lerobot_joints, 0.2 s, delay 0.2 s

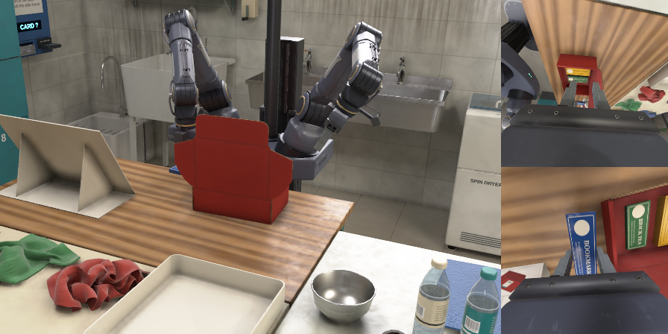R joints -19 35 -1 98 -23 56 38, 460 -99 119, 0 0 -100, 10 100 0, 45. L joints 33 23 17 73 2 87 -105, 476 343 253, 2 -48 -87, 100 5 0, 30. Torso joints 486. Base. Camera 1903 727 751, -86 -36 -36, -39 92 2
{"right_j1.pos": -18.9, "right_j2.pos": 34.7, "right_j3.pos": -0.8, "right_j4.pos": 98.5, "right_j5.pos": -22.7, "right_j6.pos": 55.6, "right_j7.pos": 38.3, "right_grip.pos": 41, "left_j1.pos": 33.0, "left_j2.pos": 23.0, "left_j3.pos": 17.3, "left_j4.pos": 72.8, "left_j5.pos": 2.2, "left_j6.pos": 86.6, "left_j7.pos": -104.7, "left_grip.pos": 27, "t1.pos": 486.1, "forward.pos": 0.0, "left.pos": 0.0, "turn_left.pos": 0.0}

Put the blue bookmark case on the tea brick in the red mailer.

{"right_j1.pos": -28.0, "right_j2.pos": 43.2, "right_j3.pos": 2.1, "right_j4.pos": 90.4, "right_j5.pos": -22.1, "right_j6.pos": 58.5, "right_j7.pos": 43.3, "right_grip.pos": 37, "left_j1.pos": 33.1, "left_j2.pos": 23.0, "left_j3.pos": 17.3, "left_j4.pos": 72.8, "left_j5.pos": 2.3, "left_j6.pos": 86.6, "left_j7.pos": -104.7, "left_grip.pos": 27, "t1.pos": 486.2, "forward.pos": 0.0, "left.pos": -0.1, "turn_left.pos": 0.0}
